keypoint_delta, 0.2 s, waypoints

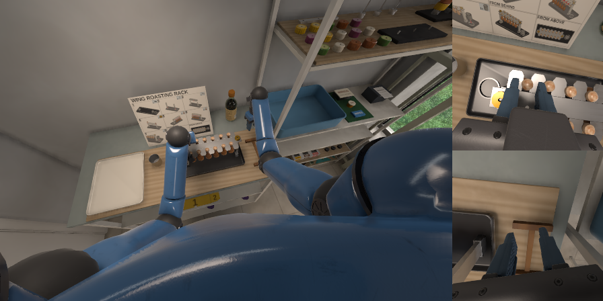R 151 691 560, 0 100 0, 87 0 50, 36. L -190 615 409, -12 86 49, 97 0 23, 28. Base. Head -14 60. Camera 824, 0 87 50, 100 0 0

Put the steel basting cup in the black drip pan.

R500500500 L466490492557494509475495514
